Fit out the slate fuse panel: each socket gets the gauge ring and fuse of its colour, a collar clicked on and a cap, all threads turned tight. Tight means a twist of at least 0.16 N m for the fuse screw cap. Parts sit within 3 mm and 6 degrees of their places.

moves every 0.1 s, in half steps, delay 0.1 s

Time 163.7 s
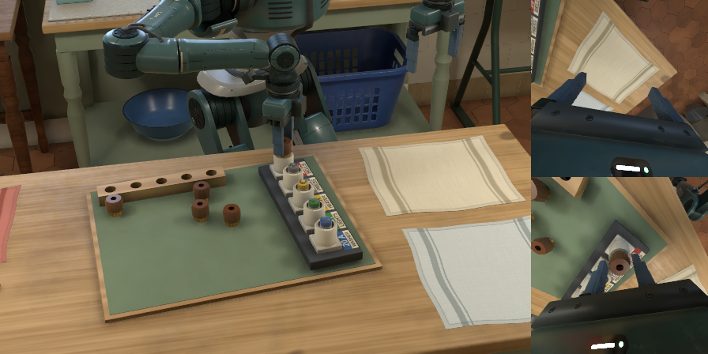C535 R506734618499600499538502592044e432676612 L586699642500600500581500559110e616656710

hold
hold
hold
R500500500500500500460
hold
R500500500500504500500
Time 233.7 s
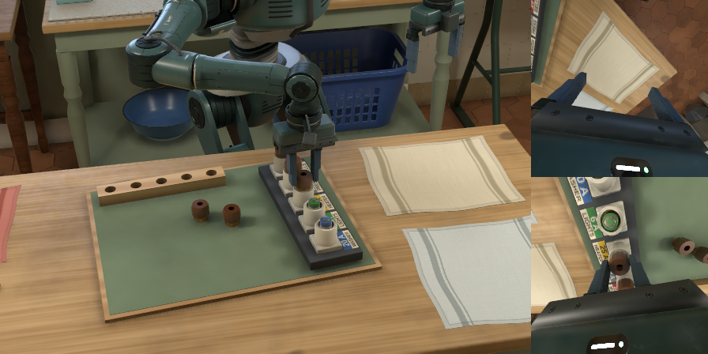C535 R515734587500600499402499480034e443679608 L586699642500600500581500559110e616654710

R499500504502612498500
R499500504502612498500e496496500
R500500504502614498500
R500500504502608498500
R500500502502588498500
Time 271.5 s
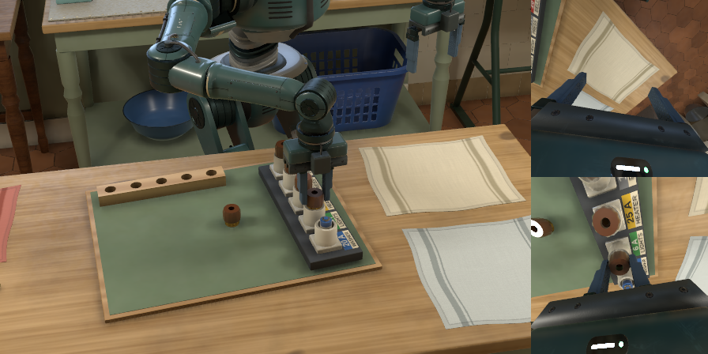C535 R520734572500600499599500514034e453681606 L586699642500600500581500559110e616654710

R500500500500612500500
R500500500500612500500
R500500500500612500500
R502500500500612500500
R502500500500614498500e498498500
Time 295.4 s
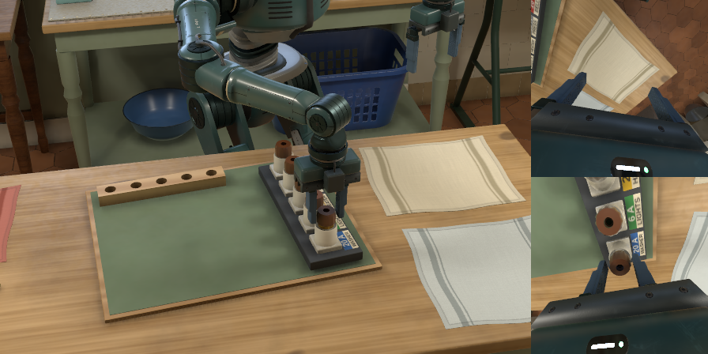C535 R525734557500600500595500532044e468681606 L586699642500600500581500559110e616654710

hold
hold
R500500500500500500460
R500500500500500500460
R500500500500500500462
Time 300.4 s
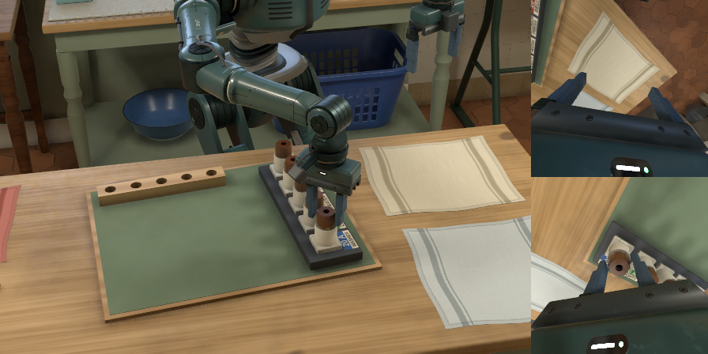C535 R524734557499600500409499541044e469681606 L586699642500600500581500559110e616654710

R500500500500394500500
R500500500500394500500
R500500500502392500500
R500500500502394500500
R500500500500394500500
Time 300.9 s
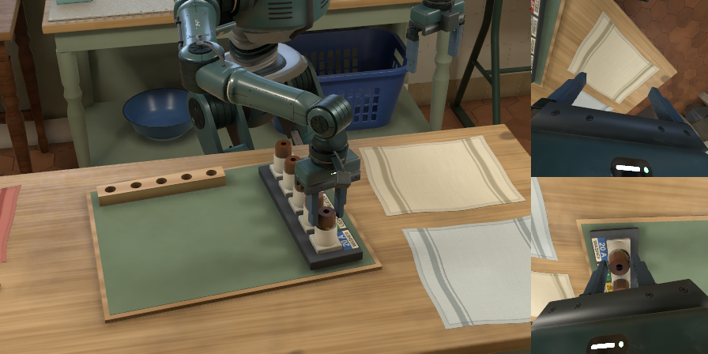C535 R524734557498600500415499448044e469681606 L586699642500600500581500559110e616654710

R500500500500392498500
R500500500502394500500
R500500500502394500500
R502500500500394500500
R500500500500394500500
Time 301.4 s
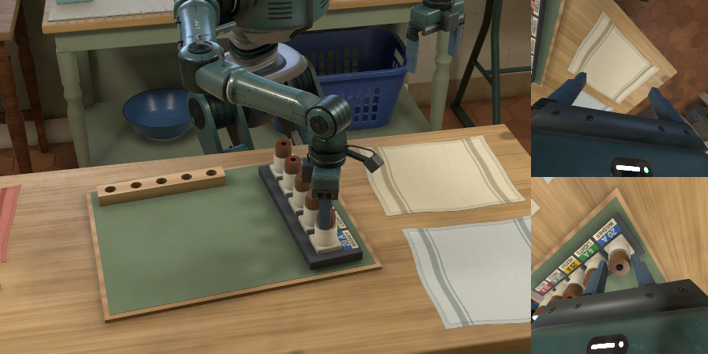C535 R524734557499600500505500400044e468681606 L586699642500600500581500559110e616654710

R500500500500394500500
R500500500502394500500
R500500500502394500500
R500500500500394500500
R500500500500392500500
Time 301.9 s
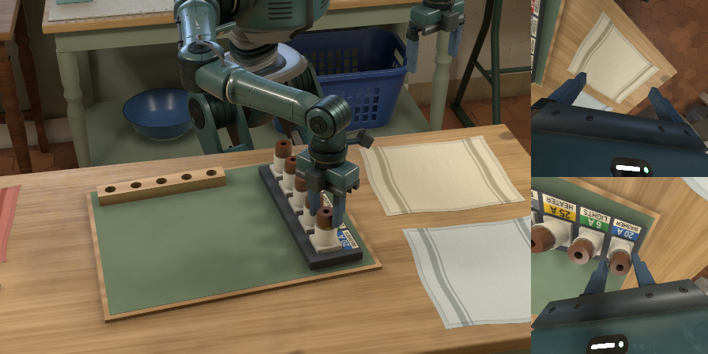C535 R525734557499600500579501438044e468681606 L586699642500600500581500559110e616654710

R500500500500394500500
R500500500500398500500
R500500500500418500500
R500500500500444500500
R500500500500468502500
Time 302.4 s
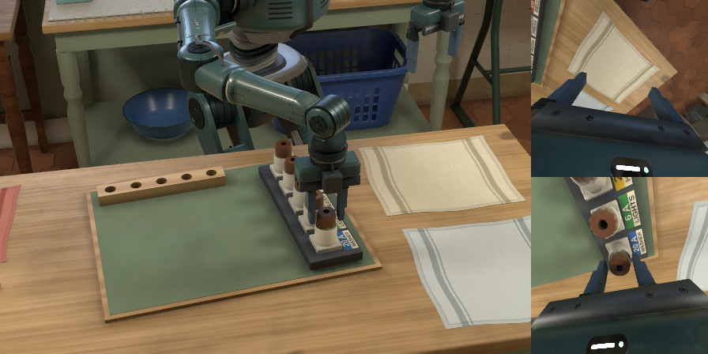C535 R525734557500600500597500524044e468681606 L586699642500600500581500559110e616654710

hold
hold
hold
R500500500500502500460
R500500500500500500460
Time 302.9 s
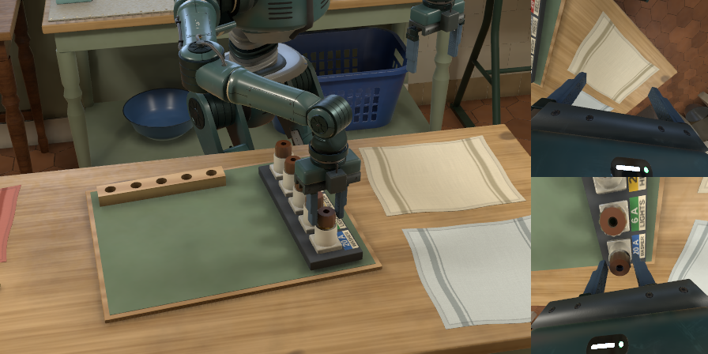C535 R525734557499600500593501537044e469681606 L586699642500600500581500559110e616654710

R500500500500500500460
hold
hold
hold
R500500500500510500500
R500500500500526500500
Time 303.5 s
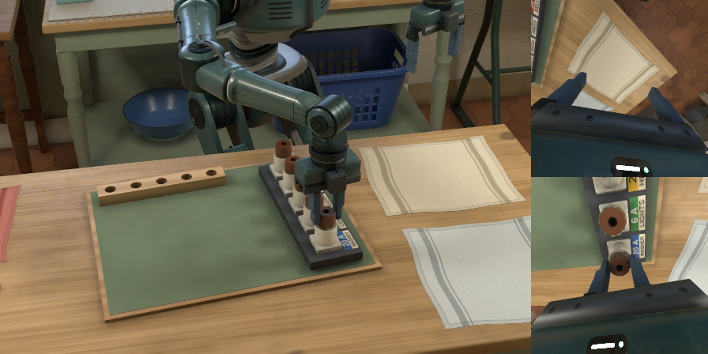C535 R525734557499600500593501536034e469681606 L586699642500600500581500559110e616654710

R500500500500554500500
R500500500500586498500
R500500500500606498500
R500500500500612500500
R500500498498612500500
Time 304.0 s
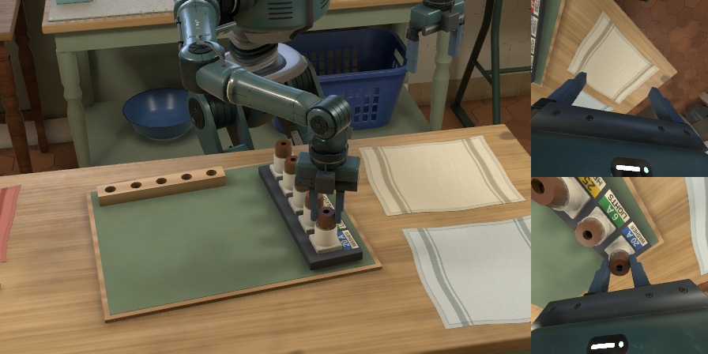C535 R525734557499600500596501470034e469681606 L586699642500600500581500559110e616654710

R498500498498614500500e496496500
R498500498498612500500
R498500500498614500500
R498500500498612500500
R498500500498612500500
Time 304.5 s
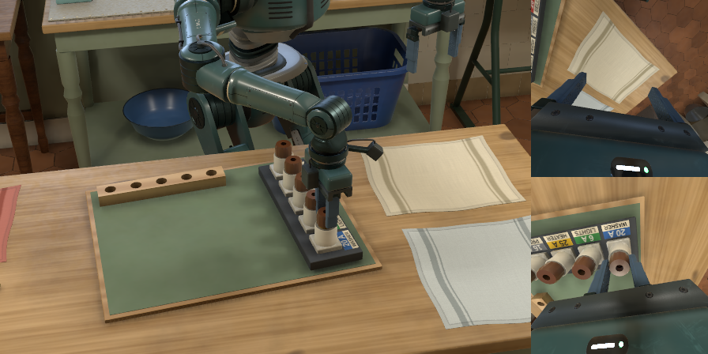C535 R525734557500600501524501403034e469681606 L586699642500600500581500559110e616654710

R498500500498612502500
R498500500498612502500
R498500500498612502500
R498500500498614502500
R498500500498612502500
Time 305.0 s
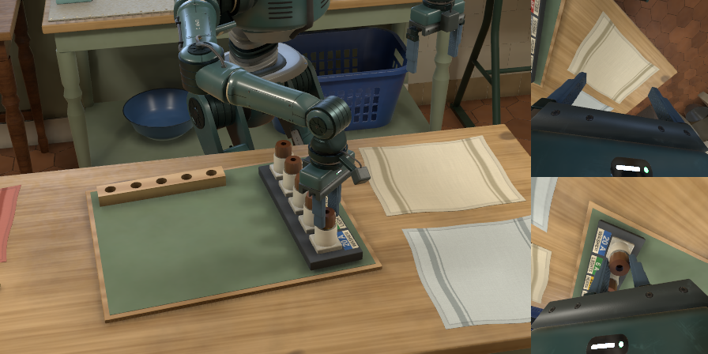C535 R525735557500600501429500429034e469682606 L586699642500600500581500559110e616654710

R498500500498612502500
R498500500499612504500
R498500500500612504500
R498500502500612504500
R498500502500614504500e506492499
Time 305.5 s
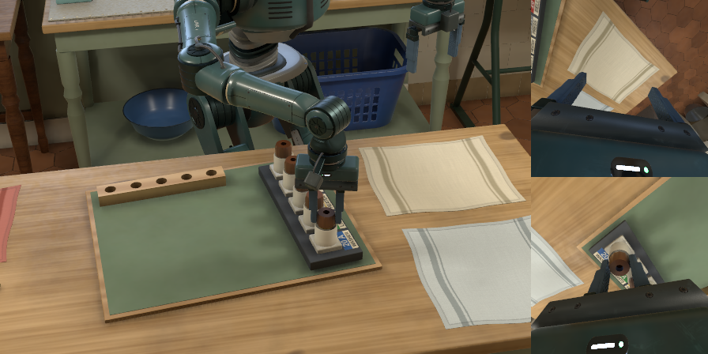C535 R525735557500600500403500523034e468682606 L586699642500600500581500559110e616654710

R498500502500612504500
R498500502500614504500
R498500502500614502500
R500500502500612502500
R500500500502598502500
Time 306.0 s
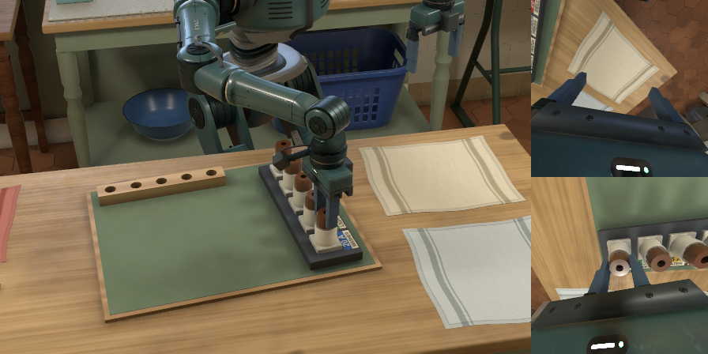C535 R525735557500600500470500595034e468682606 L586699642500600500581500559110e616654710

R500500500502578502500
R500500500502550502500
R500500500502522502500
hold
hold
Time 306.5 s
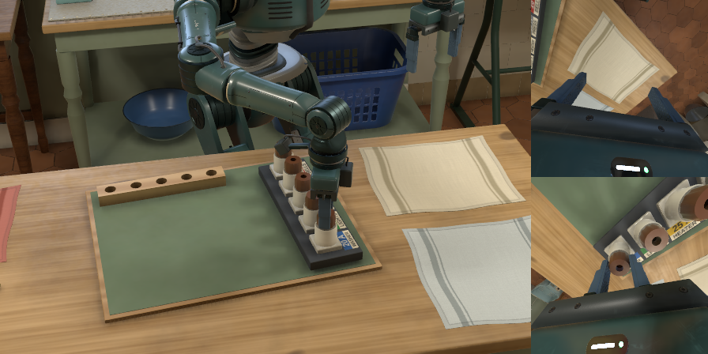C535 R525735557499600500519500598034e468682606 L586699642500600500581500559110e616654710

R500500500502490502510
R500500500502476502500
R500500500502444502500
R500500502502414500500
R500500502502396500500
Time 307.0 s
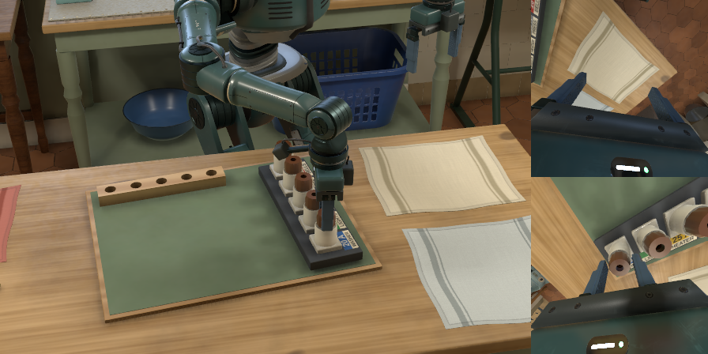C535 R525735557499600500491500600044e469682606 L586699642500600500581500559110e616654710

R500500500500394500500
R500500500500394500500
R500500500500394500500
R500500500500394500500
R500500498500394500500
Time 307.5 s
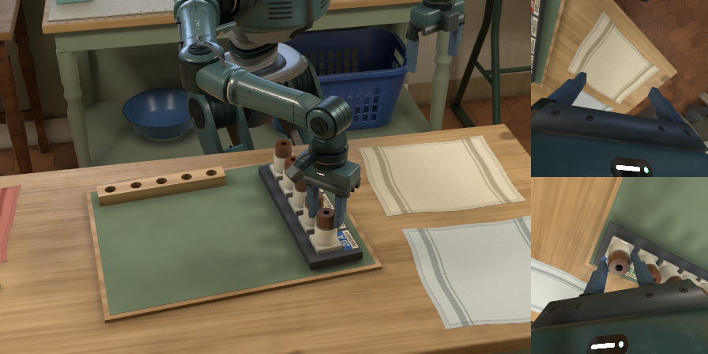C535 R525735557499600500413499549044e469682606 L586699642500600500581500559110e616654710

R500500498502392500500
R500500500502394500500
R500500502500394500500
R500500500500394500500
R500500500500394500500
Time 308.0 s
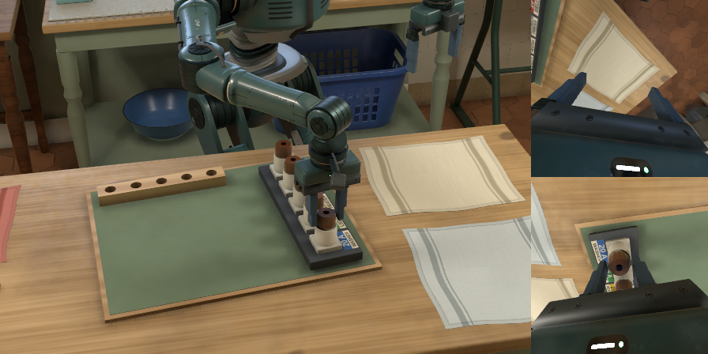C535 R524735557499600500410499456044e469681606 L586699642500600500581500559110e616654710

R500500500502396500500
R500500500502392500500
R500500500500394500500
R500500500500392500500
R500500500500394500500
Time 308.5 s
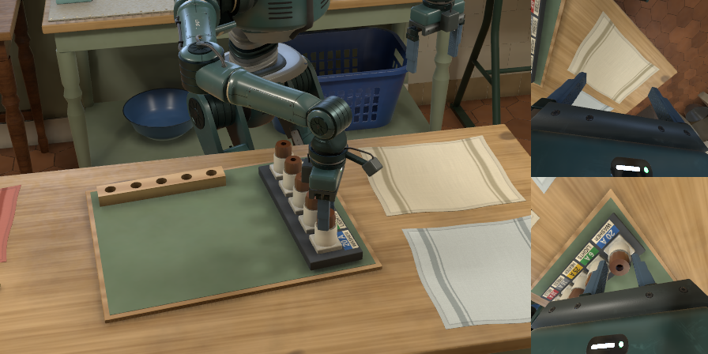C535 R525735557499600500485500401044e469681606 L586699642500600500581500559110e616654710

R500500500502394500500
R500500500502394500500
R500500500500392500500
R500500500500394500500
R500500500500396500500
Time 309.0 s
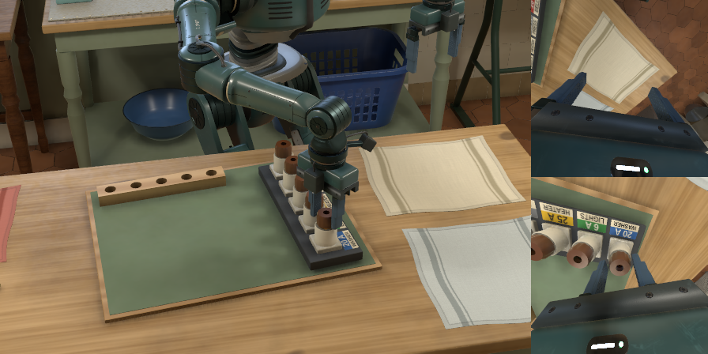C535 R525735557499600500573500432044e468681606 L586699642500600500581500559110e616654710

R500500500502394500500
R500500500502392500500
R500500500500396500500
R500500500500418500500
R500500500500442500500
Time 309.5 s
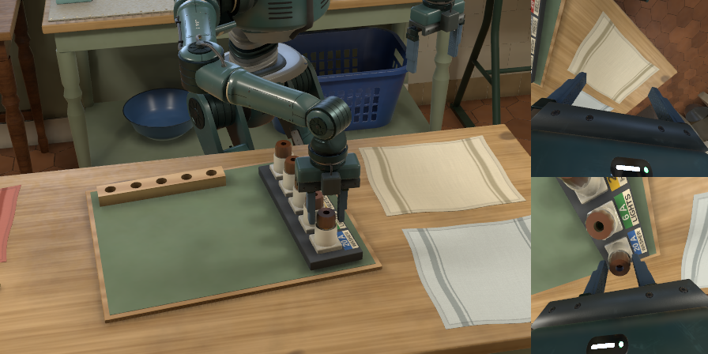C535 R525735557500600500598500519044e468681606 L586699642500600500581500559110e616654710

R500500500500470500500
hold
hold
hold
R500500500500500500460
R500500500500500500460
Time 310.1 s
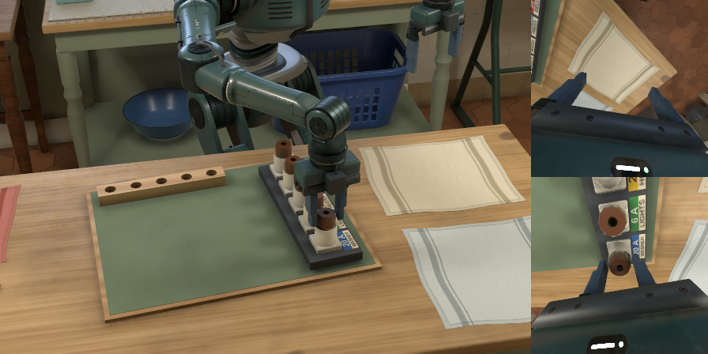C535 R525735557500600500593500537041e468681606 L586699642500600500581500559110e616654710

R500500500500500500460
hold
hold
hold
R500500500500510500500
R500500500500526500500
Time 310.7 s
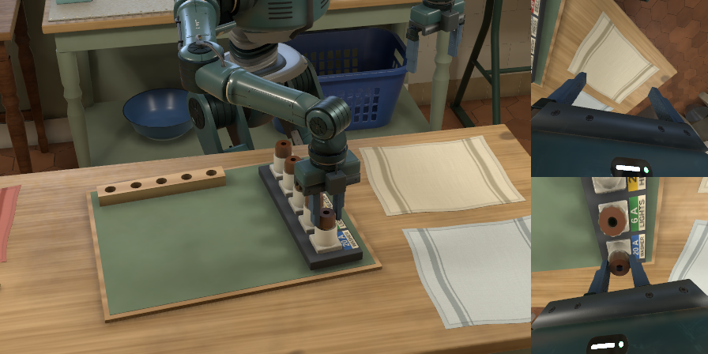C535 R525735557500600500593500536034e468681606 L586699642500600500581500559110e616654710

R500500500500554500500
R500500500500582500500
R500500500500600500500
R498500500500606500500
R498500500500610500500
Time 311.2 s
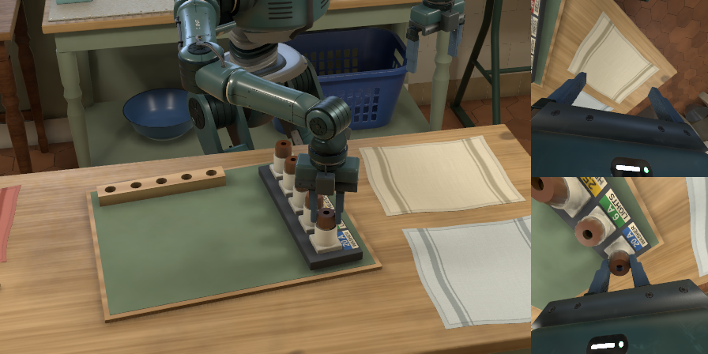C535 R525735557500600500596500473034e468681606 L586699642500600500581500559110e616654710

R498500500500608500500
R498500500500608502500
R498500500500608502500e504496500
R498500500498608500500
R498500500498608502500
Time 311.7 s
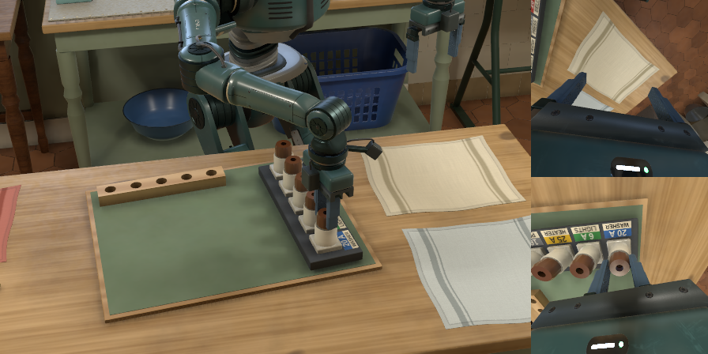C535 R525735557500600500531500405034e468682606 L586699642500600500581500559110e616654710

R498500500500608502500
R498500500500608500500
R498500500498610500500
R498500500500608500500
R498500500500608500500
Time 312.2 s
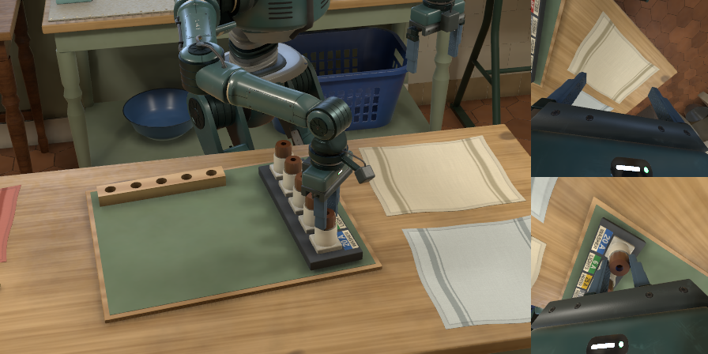C535 R525735557499600500438500421034e469682606 L586699642500600500581500559110e616654710

R498500500498606502500
R498500500498608502500
R498500500498608502500
R498500500498608502500
R498500500498606502500
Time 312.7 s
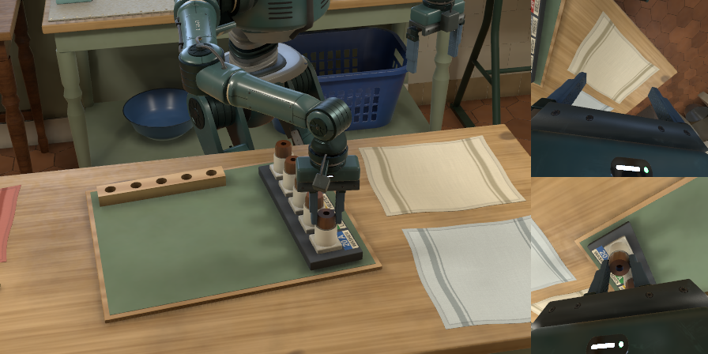C535 R525735557499600500400499507034e469682606 L586699642500600500581500559110e616654710

R498500500498602502500
R498500500500592502500e504496500
R498500500500576502500
R498500500500556502500
R500500500500540502500
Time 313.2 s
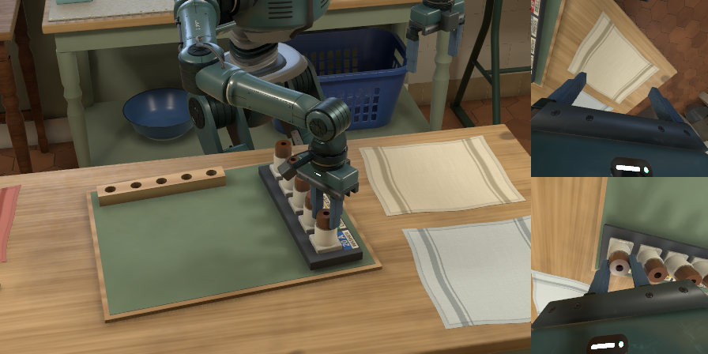C535 R525735557500600500436500577034e469682606 L586699642500600500581500559110e616654710

R500500500500534502500
R498500500500534502500
R498500500500536502500
R498500500500536502500
R500500500500536502500
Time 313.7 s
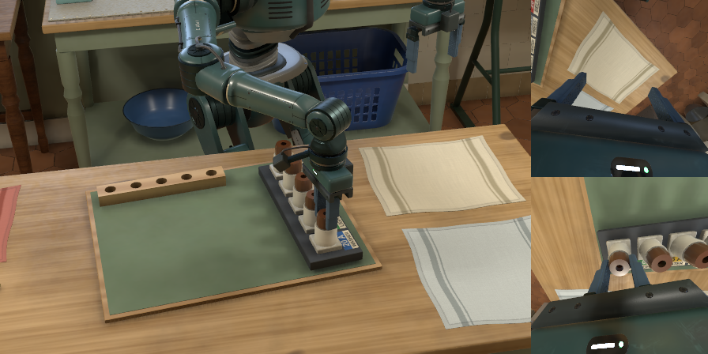C535 R525736557500600500464500593034e468682606 L586699642500600500581500559110e616654710

R500500500500532502500
R500500500500500500500
hold
hold
hold
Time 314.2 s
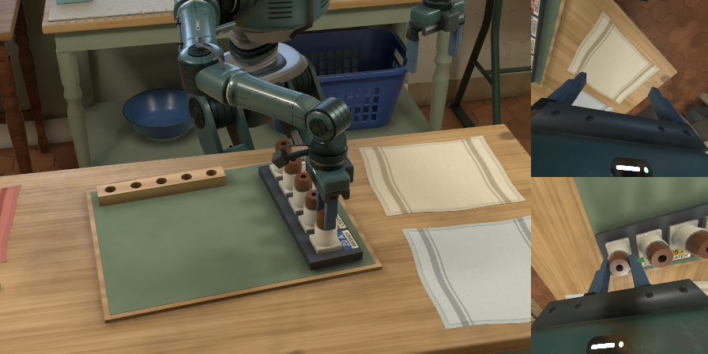C535 R525736557500600500474500597034e469682606 L586699642500600500581500559110e616654710

hold
R500500500500498500510
R500500500500498500509
hold
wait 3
R500480500
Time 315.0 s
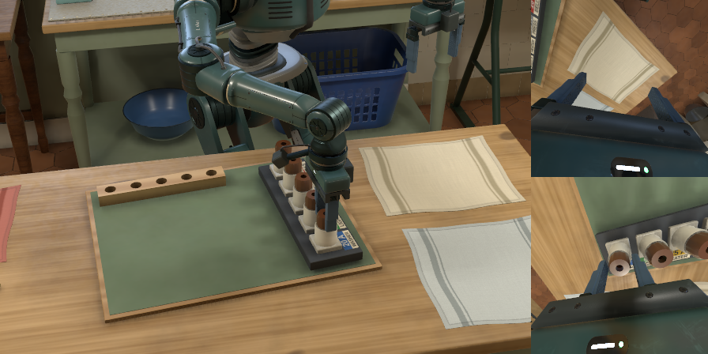C535 R525736557500600500473500596043e469682606 L586699642500600500581500559110e616654710

R500458500500500500527
R497434508
R490420519
R482414532
R478420547
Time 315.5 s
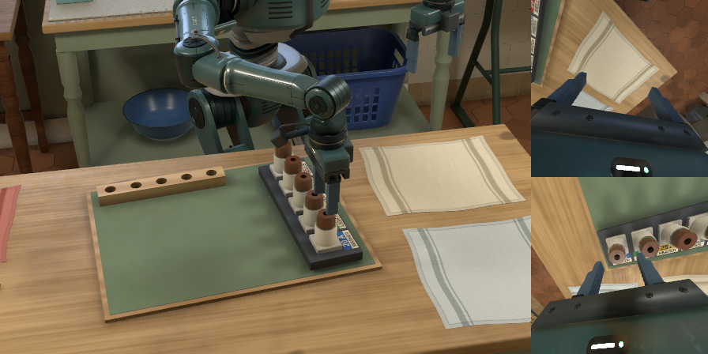C535 R523721560500600500473500596068e464675606 L586699642500600500581500559110e616654710

R474428554
R476434549
R481448539
R487466526
R494486513
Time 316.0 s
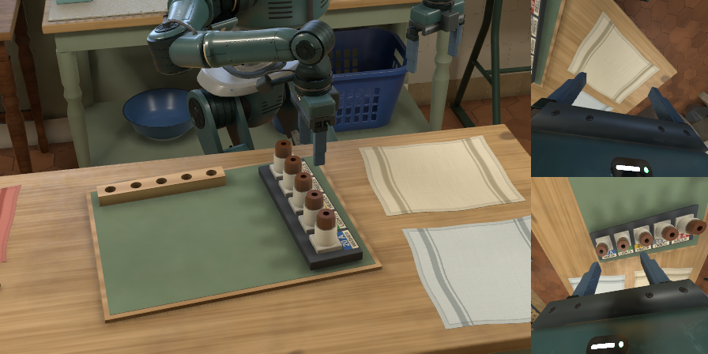C535 R518705571500600499473501596070e455671606 L586699642500600500581500559110e616654710

R499496504502500500500
R500500502
hold
hold
hold
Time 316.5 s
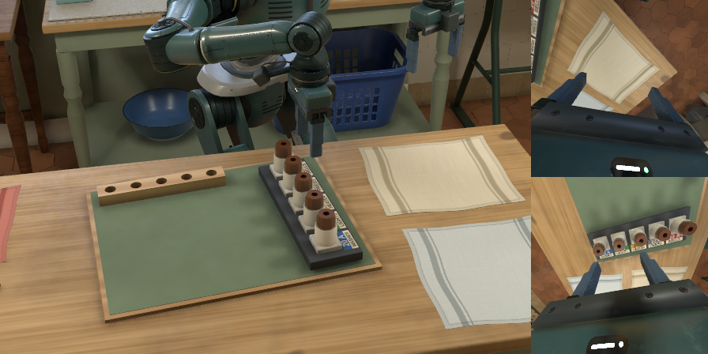C535 R517703573500600500473500596070e454670607 L586699642500600500581500559110e616654710

hold
hold
hold
hold
hold
